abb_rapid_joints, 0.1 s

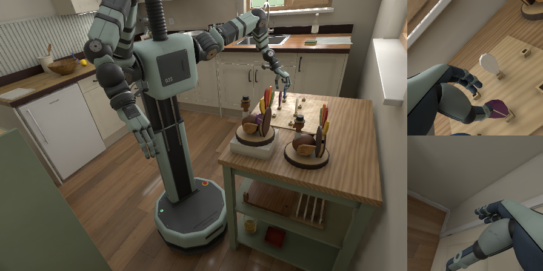R joints 156 -14 -41 128 -42 -1 -11, 452 -294 355, 0 0 -100, 100 0 0, 81, tips 13 -10 103, 18 89 104, 3 90 105, -11 90 102. L joints 144 65 -82 86 -65 -4 -39, 205 635 154, 6 -16 -99, -93 -36 0, 32, tips 13 -17 104, 20 -61 105, 5 -62 105, -8 -34 55. Torso joints 812. Base. Camera 977 -443 699, -71 45 -55, 60 79 -11
T_ROB_R: MoveAbsJ [155.8,-14.1,-40.9,127.9,-41.6,-0.5,-11.4], vmax, fine, tool0;
T_ROB_R: g_MoveTo 80.6;
T_ROB_R: Set_thumb [12.5,-10.3,103.3];
T_ROB_R: Set_index [17.7,89.0,104.3];
T_ROB_R: Set_middle [3.3,89.6,105.3];
T_ROB_R: Set_ring [-10.5,89.9,102.2];
T_ROB_L: MoveAbsJ [144.2,64.8,-82.1,85.5,-65.1,-3.8,-39.2], vmax, fine, tool0;
T_ROB_L: g_MoveTo 31.9;
T_ROB_L: Set_thumb [12.7,-17.1,104.3];
T_ROB_L: Set_index [19.8,-61.3,105.3];
T_ROB_L: Set_middle [4.8,-61.9,105.2];
T_ROB_L: Set_ring [-8.1,-33.8,55.2];
Set_torso [812.2];
Set_base [0.0,0.0,0.0];

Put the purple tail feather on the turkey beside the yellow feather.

T_ROB_R: MoveAbsJ [155.7,-14.1,-40.9,127.8,-41.6,-0.5,-11.3], vmax, fine, tool0;
T_ROB_L: MoveAbsJ [144.1,65.5,-82.7,84.7,-65.5,-3.9,-39.4], vmax, fine, tool0;
T_ROB_L: Set_thumb [12.6,-17.2,104.3];
T_ROB_L: Set_ring [-8.1,-33.7,54.7];
Set_base [0.0,0.1,0.0];
